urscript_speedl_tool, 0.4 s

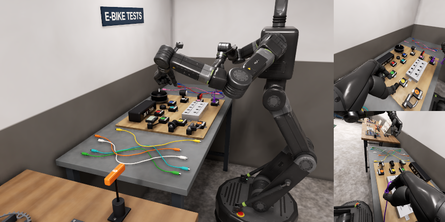R 313 378 1510, 19 93 -31, -84 0 -54, 0, tips 19 37 125, 16 58 127, 7 45 62, -10 43 56, -22 42 51. L 19 309 1194, 45 82 35, 63 -1 -78, 10, tips 15 -29 125, 15 -64 126, 6 -44 74, -10 -40 66, -21 -39 60. Base. Camera 1421, -1 35 94, 100 2 0

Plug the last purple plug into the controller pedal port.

speedl(in_tool([-0.079, 0.267, 0.048, -0.01, 0.12, 0.03]), a=5) # right
rq_move(255) # right
set_thumb([-0.004, 0.001, 0.000]) # right
set_index([0.000, 0.000, 0.000]) # right
set_middle([0.000, 0.000, 0.000]) # right
set_ring([0.000, 0.000, 0.000]) # right
set_little([0.000, 0.000, 0.000]) # right
speedl(in_tool([-0.001, -0.001, 0.000, 0.00, 0.00, 0.00]), a=5) # left
rq_move(228) # left
set_thumb([0.000, 0.000, 0.000]) # left
set_index([0.000, 0.000, 0.000]) # left
set_middle([0.000, 0.000, 0.000]) # left
set_ring([0.000, 0.000, 0.000]) # left
set_little([0.000, 0.000, 0.000]) # left
set_base([0.000, 0.000, 0.000])
